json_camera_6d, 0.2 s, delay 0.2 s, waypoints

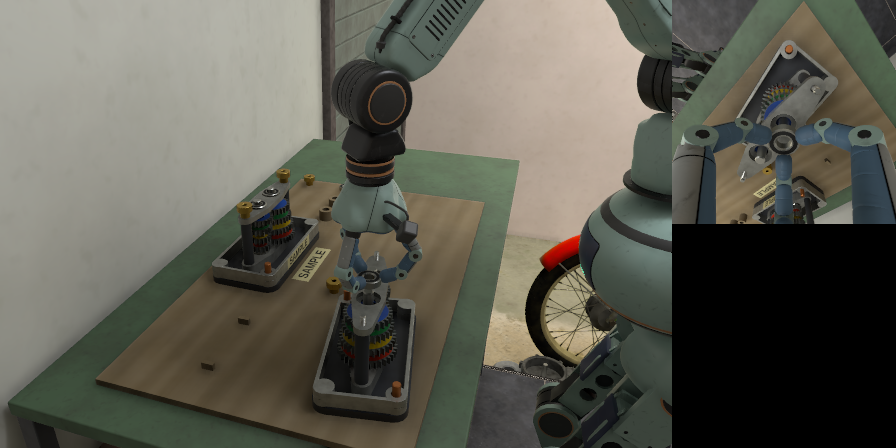R 43 76 794, 1 89 45, -100 -2 7, 27, tips 0 -23 132, 19 11 132, -18 10 132. Base. Camera 1353, -1 -89 -45
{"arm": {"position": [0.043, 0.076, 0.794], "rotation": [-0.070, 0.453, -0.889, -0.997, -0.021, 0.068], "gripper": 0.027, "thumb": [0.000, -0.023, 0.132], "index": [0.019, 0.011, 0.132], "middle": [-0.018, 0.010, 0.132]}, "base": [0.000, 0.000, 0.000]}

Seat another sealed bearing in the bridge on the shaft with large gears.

{"arm": {"position": [0.044, 0.093, 0.803], "rotation": [-0.067, 0.440, -0.896, -0.997, -0.005, 0.072], "gripper": 0.013, "thumb": [0.000, -0.005, 0.119], "index": [-0.006, -0.004, 0.110], "middle": [0.006, -0.003, 0.111]}, "base": [0.000, 0.000, 0.000]}
